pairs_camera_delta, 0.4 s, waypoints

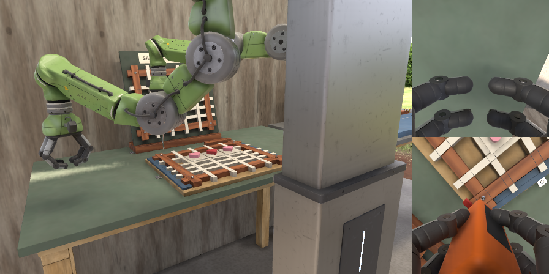R -180 -96 1083, 2 97 24, -12 24 -96, 19, tips 19 -18 145, 18 18 145, -18 17 145, -18 -18 145. L -379 81 745, 3 97 24, -74 18 -65, 14, tips 19 15 131, 18 -15 131, -18 -15 131, -18 15 130. Base. Camera 1210, -3 -97 -24

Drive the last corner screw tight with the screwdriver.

R: position x=+126 y=-27 z=+66 rotation rx=-0.2 ry=+3.0 rz=+0.7 grip=-15 thumb thumb_x=-1 thumb_y=+22 thumb_z=-10 index index_x=+2 index_y=-33 index_z=-18 middle middle_x=+2 middle_y=-32 middle_z=-17 ring ring_x=+1 ring_y=+34 ring_z=-19 | L: position x=+1 y=-1 z=+0 rotation rx=+0.0 ry=+0.0 rz=+0.1 grip=+1 thumb thumb_x=+0 thumb_y=+0 thumb_z=+0 index index_x=+0 index_y=+0 index_z=+0 middle middle_x=+0 middle_y=+0 middle_z=+0 ring ring_x=+0 ring_y=+0 ring_z=+0 | base forward=+0 left=+0 turn_left=+0.0
